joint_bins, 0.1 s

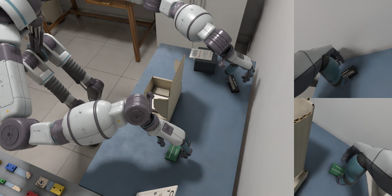R joints 71 46 -40 94 39 -71 33, 843 -325 62, 2 -1 -100, 100 -2 2, 67, tips 21 14 153, 30 101 155, 6 101 154. L joints 99 18 -73 57 34 -74 64, 1007 126 61, 0 6 -100, -92 -40 -2, 58, tips 21 -19 153, 30 -97 155, 6 -97 155. Torso joints 432. Base. Camera 973 -712 881, -31 55 -78, 91 40 -8

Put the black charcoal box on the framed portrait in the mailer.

128 128 128 128 128 128 128 142 128 128 128 128 128 128 128 128 128 126 126 128 126 125 127 134 124 128 128 128 128 128 128 128 128 128 128 128 128 128
